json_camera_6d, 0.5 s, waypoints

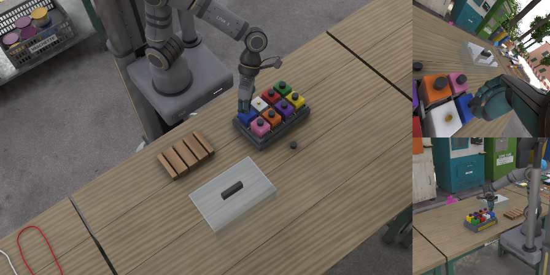R 127 -97 1413, 10 51 85, -42 80 -43, 16, tips 13 24 104, 20 54 105, 6 52 105. Base. Camera 1285, -10 -51 -85
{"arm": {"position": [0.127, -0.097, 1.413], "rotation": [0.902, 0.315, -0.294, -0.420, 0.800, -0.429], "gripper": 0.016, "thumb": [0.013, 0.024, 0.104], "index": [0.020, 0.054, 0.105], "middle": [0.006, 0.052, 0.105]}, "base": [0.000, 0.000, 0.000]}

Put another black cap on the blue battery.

{"arm": {"position": [0.128, -0.090, 1.425], "rotation": [0.902, 0.315, -0.294, -0.420, 0.800, -0.430], "gripper": 0.000, "thumb": [0.014, 0.033, 0.102], "index": [0.019, 0.050, 0.104], "middle": [0.005, 0.047, 0.103]}, "base": [0.000, 0.000, 0.000]}
